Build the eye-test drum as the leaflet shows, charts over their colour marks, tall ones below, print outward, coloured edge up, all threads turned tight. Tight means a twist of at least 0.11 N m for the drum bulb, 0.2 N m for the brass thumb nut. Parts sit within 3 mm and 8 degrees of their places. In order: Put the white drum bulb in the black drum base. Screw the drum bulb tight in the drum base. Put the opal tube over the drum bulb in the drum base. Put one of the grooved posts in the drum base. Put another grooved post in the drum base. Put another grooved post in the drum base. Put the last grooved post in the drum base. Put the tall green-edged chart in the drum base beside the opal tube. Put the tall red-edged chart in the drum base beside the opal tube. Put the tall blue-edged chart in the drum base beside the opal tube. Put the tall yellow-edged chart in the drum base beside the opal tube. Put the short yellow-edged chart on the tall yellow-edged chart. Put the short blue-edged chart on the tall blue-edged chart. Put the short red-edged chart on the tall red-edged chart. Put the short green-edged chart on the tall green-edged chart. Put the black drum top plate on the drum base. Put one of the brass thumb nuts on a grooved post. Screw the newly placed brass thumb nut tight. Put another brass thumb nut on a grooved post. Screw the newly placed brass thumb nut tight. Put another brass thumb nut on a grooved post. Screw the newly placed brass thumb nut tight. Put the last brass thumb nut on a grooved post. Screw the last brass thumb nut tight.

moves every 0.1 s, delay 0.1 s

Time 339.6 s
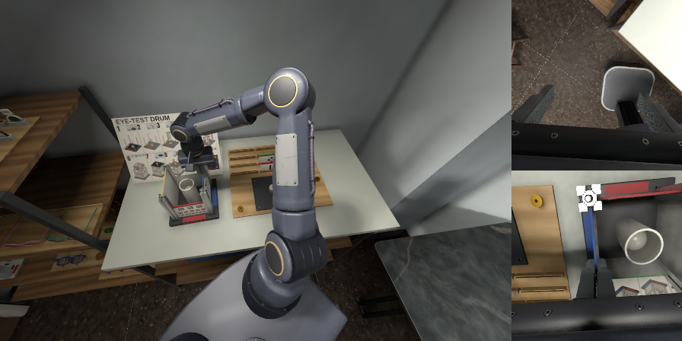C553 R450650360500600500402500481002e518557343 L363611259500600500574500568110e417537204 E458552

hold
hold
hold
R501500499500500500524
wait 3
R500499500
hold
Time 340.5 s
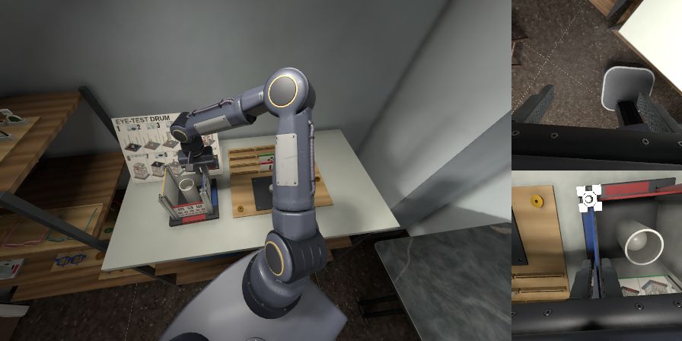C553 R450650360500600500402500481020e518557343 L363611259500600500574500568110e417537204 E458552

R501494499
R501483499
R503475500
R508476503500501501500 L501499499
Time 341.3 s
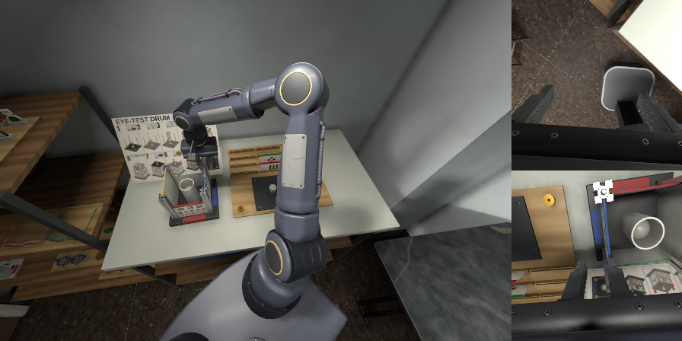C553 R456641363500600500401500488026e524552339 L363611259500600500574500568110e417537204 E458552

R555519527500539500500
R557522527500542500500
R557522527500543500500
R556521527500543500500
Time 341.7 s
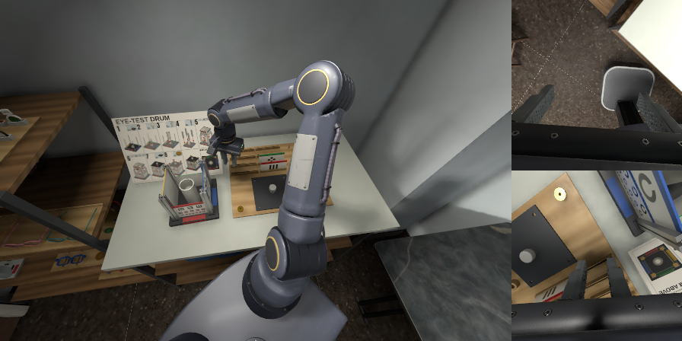C553 R477649374500600500408500538026e533550335 L363611259500600500574500568110e417537204 E458552

R556521528500543500500
R556521527500542500500
R555521527500541500500
R555520526500536500500
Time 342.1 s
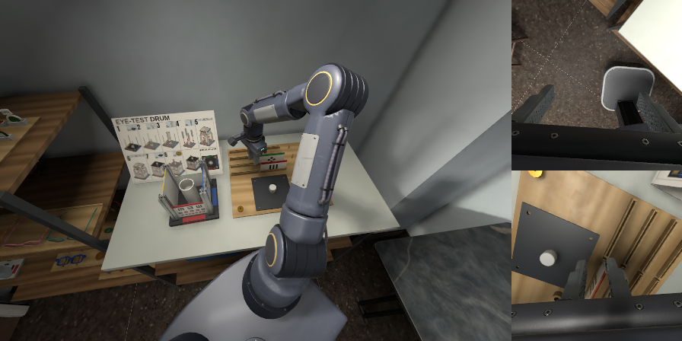C553 R500658386500600500447500585026e538552336 L363611259500600500574500568110e416537204 E458552

R549518523501527499500
R540515518501516499500
R526509512500506500500
R513504506
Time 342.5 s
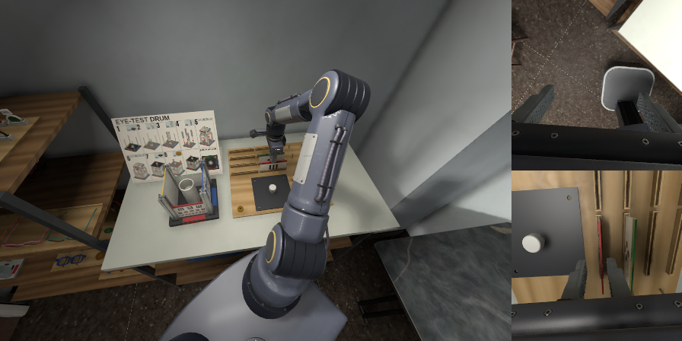C553 R520666395500600500485500599026e542556339 L363611259500600500574500568110e416537204 E458552

R503500501
hold
hold
hold
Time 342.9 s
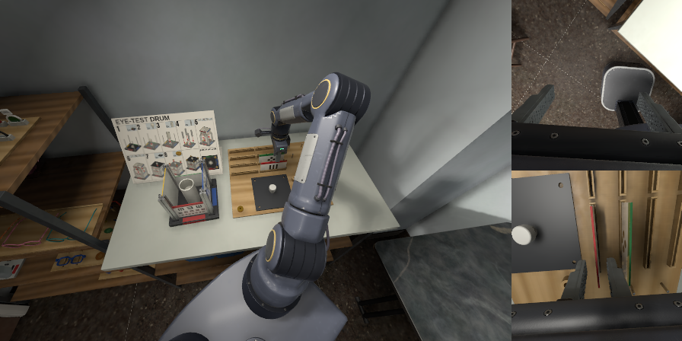C553 R523667397500600499486500599026e543558340 L363611259500600500574500568110e416537204 E458552

hold
R500499498
hold
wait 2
R500508499
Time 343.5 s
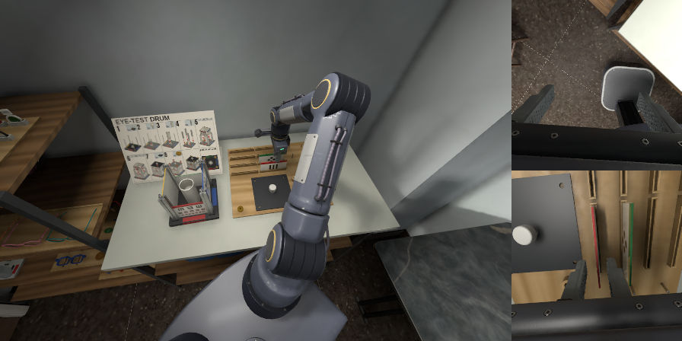C553 R523667397500600500485500599026e543558340 L363611259500600500574500568110e416537204 E458552

R500517499
R500521498e502511510
R501516499501500500474e503509507
R501511499
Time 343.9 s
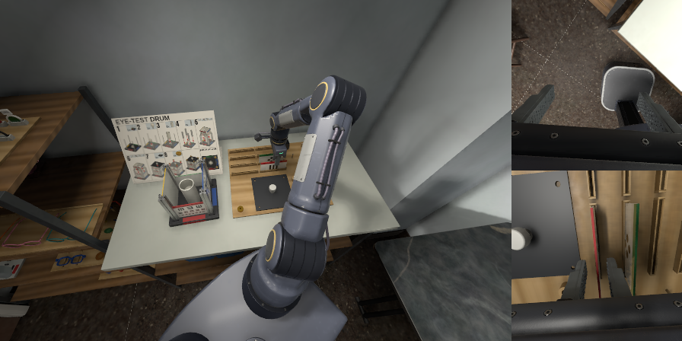C553 R523673397500600499485501599026e543561343 L363611259500600500574500568110e416537204 E458552

R500505499
hold
hold
hold
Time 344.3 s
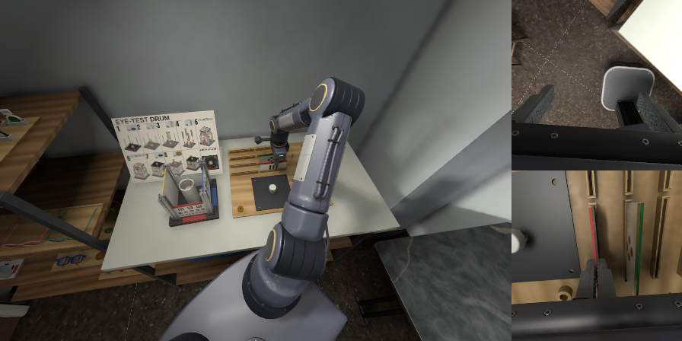C553 R523676397500600500485500599002e544562344 L363611259500600500574500568110e416537204 E458552

hold
hold
R500485499
R500470499
R500455499
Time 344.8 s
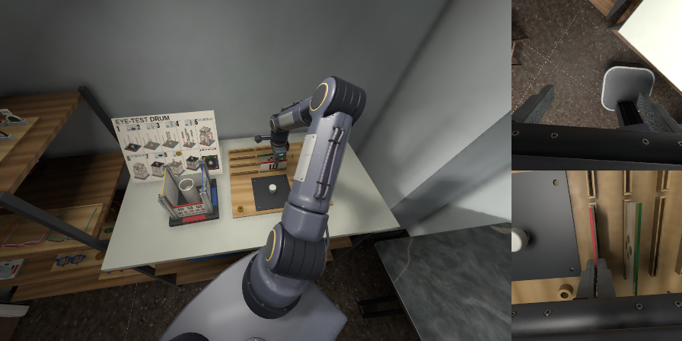C553 R523672397500600500486500599002e544561343 L363611259500600500574500568110e416537204 E458552

R500451498
R500452499
R497460497
R482464487
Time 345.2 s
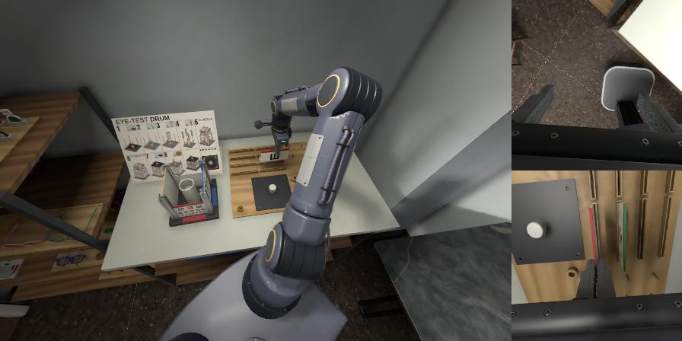C553 R523654397500600500486500599002e544553335 L363611259500600500574500568110e416537204 E458552

R466467475
R457472468
R455477467
R455481467499499500500
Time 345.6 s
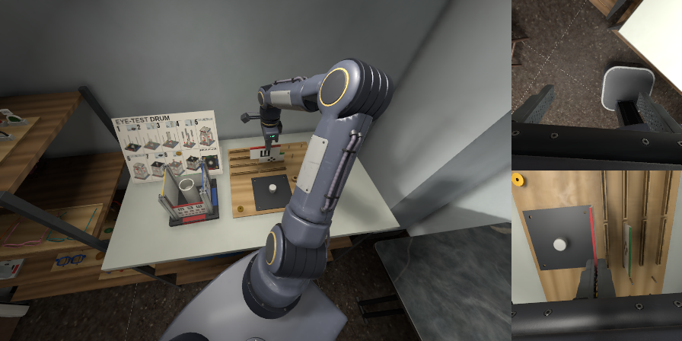C553 R510641387500600501486499599002e541546326 L363611259500600500574500568110e416537204 E458552

R455483467
R455484467500499500500
R454485467500499501500
R455485468
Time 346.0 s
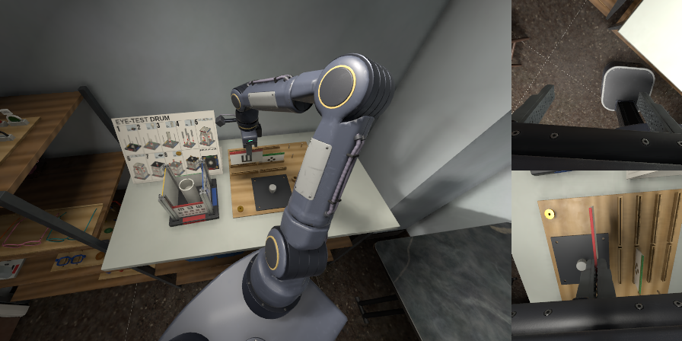C553 R491634374500600501484500599002e538542321 L363611259500600500574500568110e416537204 E458552

R456486468
R455485467500499500500
R454485467
R454485468
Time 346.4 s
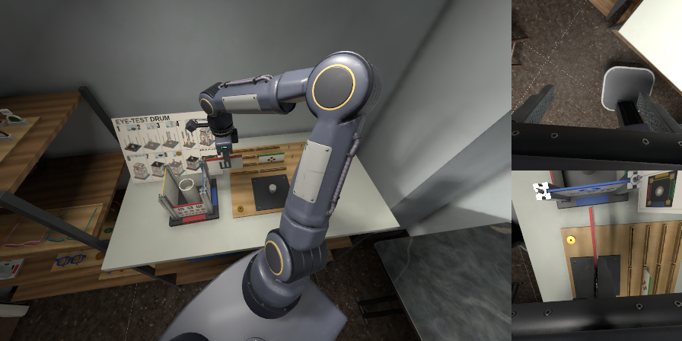C553 R472629361500600501483499599002e534541321 L363611259500600500574500568110e416537204 E458552

R454485467499499501500e482504511
R456486468
R456487468500499500500
R458490469500499500500
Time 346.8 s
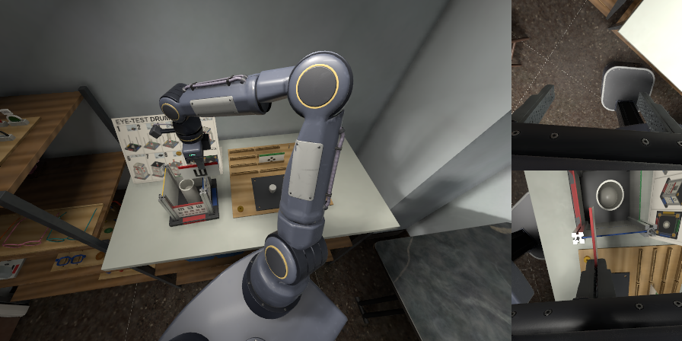C553 R453623348500600500482500598002e527542324 L363611259500600500574500568110e417537204 E458552

R462495472
R473504480
R484512488
R494520495
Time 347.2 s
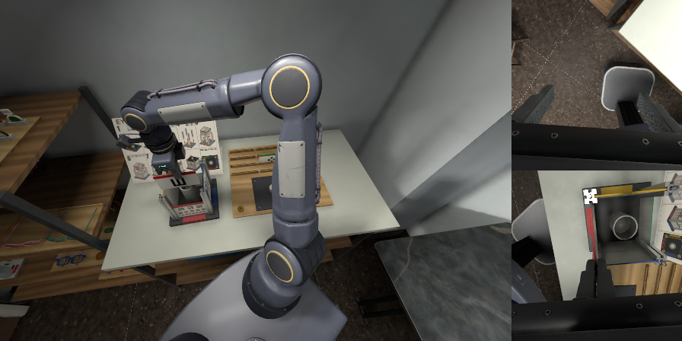C553 R439623338500600500481500598002e516544327 L363611259500600500574500568110e417537204 E458552

R499523498
R501516499
hold
hold
